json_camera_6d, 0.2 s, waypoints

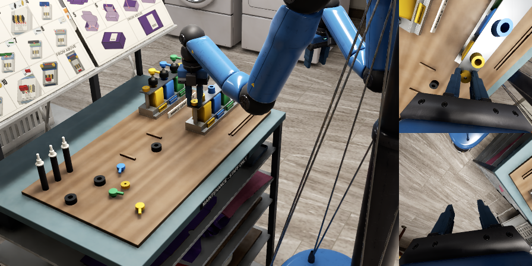R 410 -253 1820, -3 75 66, -92 24 -32, 53. L -16 -105 1680, 3 84 54, 99 6 -16, 24. Base. Camera 941, -3 -84 -54
{"right": {"position": [0.410, -0.253, 1.820], "rotation": [0.397, 0.611, -0.685, -0.918, 0.240, -0.317], "gripper": 0.053}, "left": {"position": [-0.016, -0.105, 1.680], "rotation": [0.167, -0.532, 0.830, 0.985, 0.063, -0.158], "gripper": 0.024}, "base": [0.000, 0.000, 0.000]}

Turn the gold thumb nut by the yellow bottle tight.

{"right": {"position": [0.410, -0.253, 1.819], "rotation": [0.397, 0.611, -0.685, -0.917, 0.240, -0.317], "gripper": 0.053}, "left": {"position": [-0.016, -0.106, 1.679], "rotation": [0.602, -0.442, 0.664, 0.798, 0.301, -0.522], "gripper": 0.014}, "base": [0.000, 0.000, 0.000]}
